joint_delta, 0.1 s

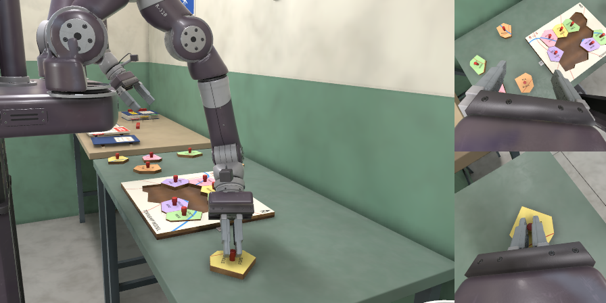R joints 8 41 83 43 116 -47 162, 312 -374 36, -25 -63 -73, -93 36 1, 13. L joints 58 29 14 135 84 43 -8, 319 319 252, 55 -40 -73, -69 -71 -13, 94. Torso joints 831. Base. Camera -36 -1005 431, 45 86 -25, 89 -46 2

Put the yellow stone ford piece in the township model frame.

R497427527533504499484487 L501495514492500500498500 T502 B500500500
